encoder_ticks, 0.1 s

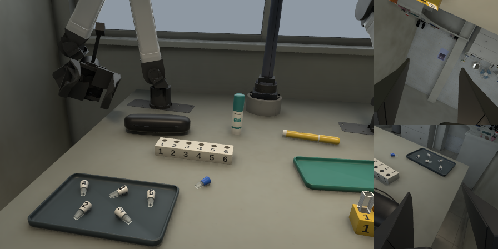R joints -65 9 142 59 14 35, 281 -368 920, 83 52 -21, 56 -73 40, 75. L joints -12 -46 166 -15 71 8, 353 300 917, 96 -13 -24, 7 97 -22, 75. Camera 841 -2 1083, -89 -25 -38, -27 96 2
1310,2154,3663,2723,2206,2444,75,1912,1524,3938,1872,2857,2143,75

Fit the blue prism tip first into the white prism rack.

1310,2154,3663,2723,2206,2444,71,1912,1524,3938,1872,2857,2143,75
